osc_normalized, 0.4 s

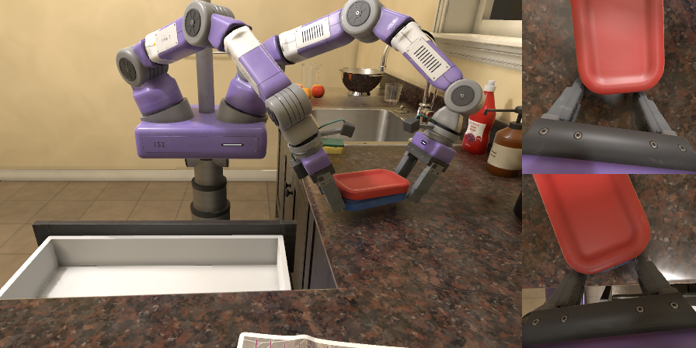R 440 317 945, -4 46 -88, 99 11 1, 73. L 407 495 949, 3 -40 -92, -100 -8 1, 71. Camera 1123 138 1304, -91 3 -41, 3 100 2

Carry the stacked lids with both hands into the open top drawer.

[0.001, 0.001, 0.055, 0.000, 0.000, 0.000, -0.49, 0.002, 0.000, 0.060, 0.000, 0.000, 0.000, -0.49]
